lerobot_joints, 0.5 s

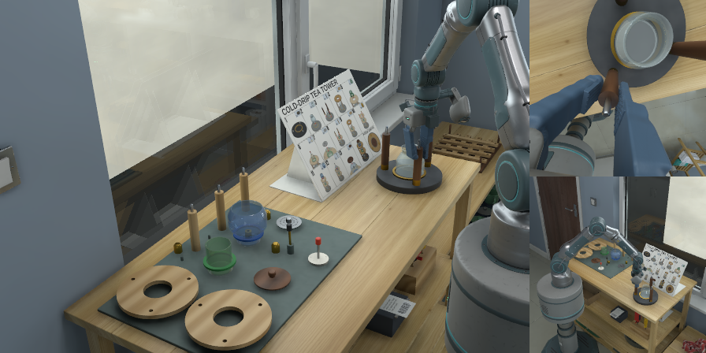R joints 46 39 99 0 42 165, 427 -409 121, 0 0 -100, -51 -86 0, 23. Torso joints 205. Base. Camera -190 1222 946, 52 -72 -46, -82 -57 -4
{"j1.pos": 45.9, "j2.pos": 38.8, "j3.pos": 99.0, "j4.pos": 0.0, "j5.pos": 41.9, "j6.pos": 164.6, "grip.pos": 25, "t1.pos": 205.0, "forward.pos": 0.0, "left.pos": 0.0, "turn_left.pos": 0.0}

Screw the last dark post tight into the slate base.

{"j1.pos": 45.4, "j2.pos": 39.5, "j3.pos": 97.5, "j4.pos": -0.3, "j5.pos": 42.5, "j6.pos": 127.4, "grip.pos": 42, "t1.pos": 205.0, "forward.pos": 0.0, "left.pos": 0.0, "turn_left.pos": 0.0}
